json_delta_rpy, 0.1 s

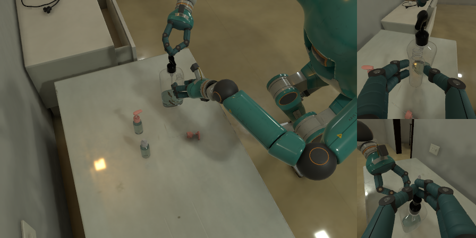R 617 -183 692, 54 76 -37, 84 -52 16, 0, tips 0 -4 145, 12 4 146, -12 4 146. L 611 -105 598, 27 -76 -59, -96 -27 -9, 25, tips 0 21 145, 12 -21 146, -12 -21 146. Camera 886 600 1455, -20 -55 -81, -94 35 0

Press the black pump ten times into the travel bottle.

{"right": {"position": {"x": 0.0, "y": 0.1, "z": -0.5}}, "left": {"position": {"x": 0.3, "y": -0.5, "z": 0.0}, "grip": 0.08}}
